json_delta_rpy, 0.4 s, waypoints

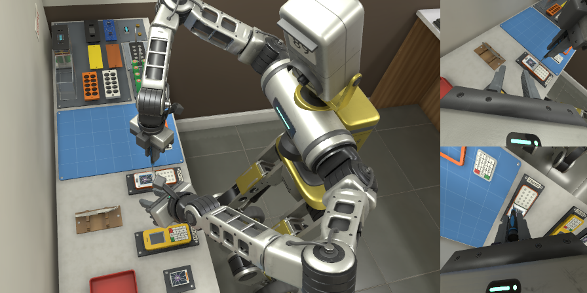R 419 -110 107, 0 0 -100, -59 81 0, 16. L 461 42 139, 37 -67 -64, -88 -48 0, 34. Base. Camera 572 534 1006, -30 -54 -78, -93 34 12

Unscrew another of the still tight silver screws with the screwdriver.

{"right": {"position": {"x": -1.2, "y": 0.7, "z": -2.0}, "rotation": {"roll": 0.6, "pitch": 0.3, "yaw": 54.7}, "grip": 0.00}, "left": {"position": {"x": 0.1, "y": -0.3, "z": -0.2}}}
